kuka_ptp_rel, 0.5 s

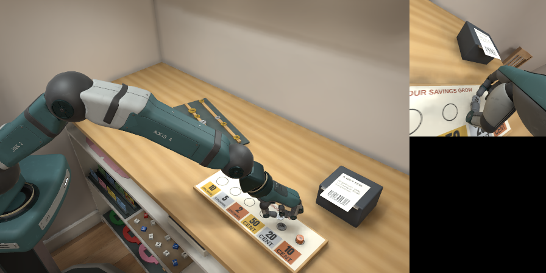R joints 5 46 77 20 0, 761 -44 33, 0 0 -100, 100 -8 0, 7, tips 17 31 106, 18 61 108, 7 44 66. Torso joints 553. Camera 605 -563 694, -3 80 -60, 100 0 -6

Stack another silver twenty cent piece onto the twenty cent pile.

PTP_REL {A1 0.81, A2 1.13, A3 -0.67, A4 -0.30, A5 0.22}
GRIP(4.7)
